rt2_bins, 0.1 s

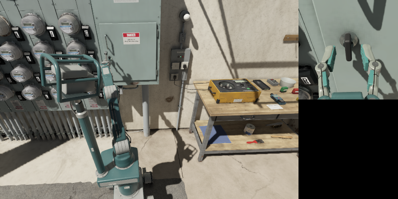R 753 89 456, 100 -8 0, -8 -100 -1, 35. Base. Camera -704 -114 995, 81 -10 -58, -13 -99 -1

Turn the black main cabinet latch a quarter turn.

0 129 128 128 128 128 128 127 128 128 128
